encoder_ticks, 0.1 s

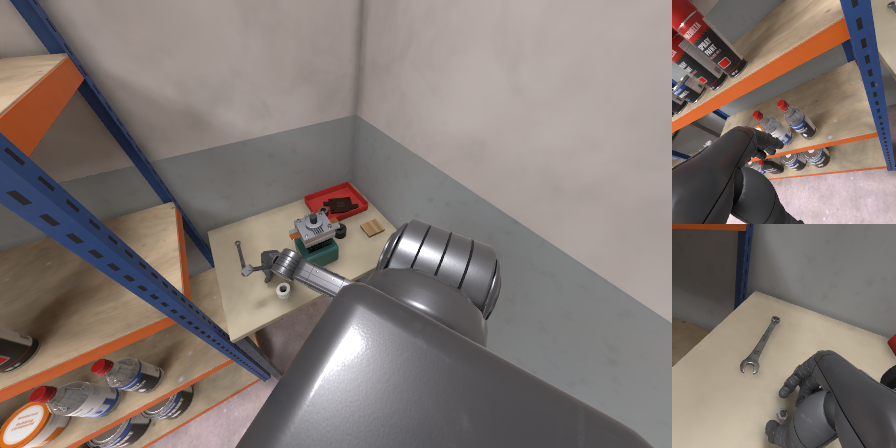R joints -2 15 -4 97 0 -52 52, 457 -280 16, 23 26 -94, 82 -57 5, 17, tips 16 22 124, 15 67 125, 7 42 70, -10 40 62, -21 39 57. L joints -11 6 -3 136 5 -87 3, 329 199 142, 0 0 -100, -100 8 0, 96, tips 15 12 123, 21 -106 124, 4 -106 125, -13 -107 122, -28 -104 102. Torso joints 386. Base. Head -58 47. Camera 31 -68 717, 36 -57 -74, -85 -53 0
2023,2224,1998,3152,2047,1456,2640,17,16,22,124,15,67,125,7,42,70,-10,40,62,-21,39,57,1924,2121,2011,3593,2102,1057,2083,96,15,12,123,21,-106,124,4,-106,125,-13,-107,122,-28,-104,102,386,0,0,2048,1387,2587

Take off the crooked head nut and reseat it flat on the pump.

2024,2226,2000,3169,2051,1439,2638,20,15,21,124,15,66,125,7,42,72,-10,40,63,-21,39,59,1924,2121,2011,3593,2103,1057,2083,96,15,12,123,21,-106,124,4,-106,125,-13,-107,122,-28,-104,102,386,0,0,2048,1388,2587
